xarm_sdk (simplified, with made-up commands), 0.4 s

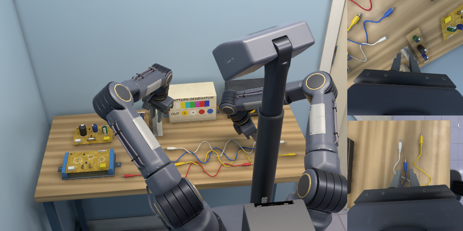R 505 -130 58, 5 -52 -85, -99 -11 0, 22. L 590 249 132, 20 11 -97, 58 79 21, 22. Base. Camera -735 232 1165, 79 -3 -61, -7 -100 -4
right.set_servo_cartesian([505.0, -130.3, 58.0, 179.8, -31.4, -83.6])
right.set_gripper_position(168)
left.set_servo_cartesian([589.6, 249.5, 132.3, 167.9, 5.2, 142.4])
left.set_gripper_position(171)
base.move(0.0, 0.0, 0.0)

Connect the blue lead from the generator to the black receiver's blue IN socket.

right.set_servo_cartesian([505.2, -130.7, 57.9, 179.8, -31.3, -83.7])
left.set_servo_cartesian([536.9, 249.9, 108.2, 168.7, -12.9, 120.2])
base.move(-0.1, 0.0, 0.0)
